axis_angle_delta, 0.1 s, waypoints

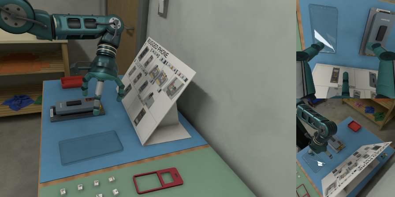R 494 -140 121, -9 6 -99, 65 76 -1, 121, tips 0 -70 152, 59 34 153, -59 34 153. Base. Camera 178 -693 498, 61 62 -49, 75 -66 9

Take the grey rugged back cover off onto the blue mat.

position: -0.3 2.2 0.5; rotation: 0.05 0.04 1.00 14.2; gripper: 12.4; thumb: 0.0 -0.1 0.0; index: 0.1 0.1 0.0; middle: -0.1 0.1 0.0
